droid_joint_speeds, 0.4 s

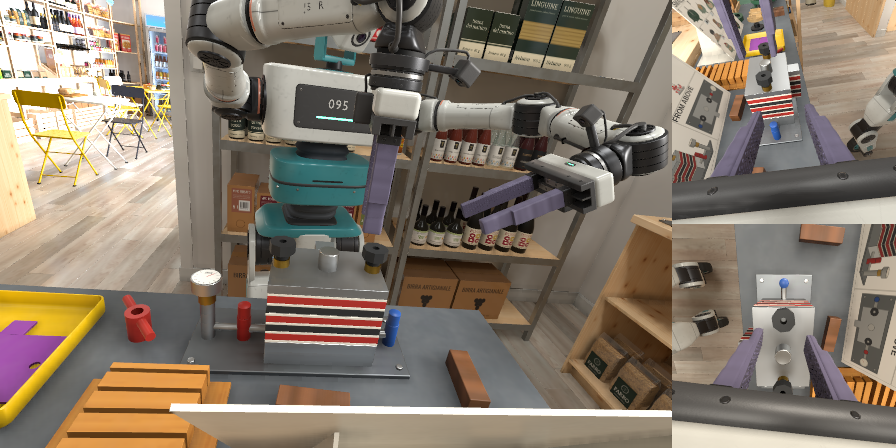R joints 112 7 -99 55 111 -98 157, 549 -47 1097, 0 0 -100, 95 -32 0, 56. L joints 103 42 -109 62 -16 81 -90, 542 140 1095, -15 -85 -50, -98 18 0, 56. Torso joints 371. Base. Camera 955 -232 1265, -87 29 -39, 26 96 12

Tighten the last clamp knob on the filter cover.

[0.13, 0.57, -0.03, 0.48, 0.02, -0.06, -0.10, 0.57, 0.00, 0.00, 0.00, 0.00, 0.00, 0.00, 0.00, 0.57, 0.000, 0.000, 0.000, 0.000]
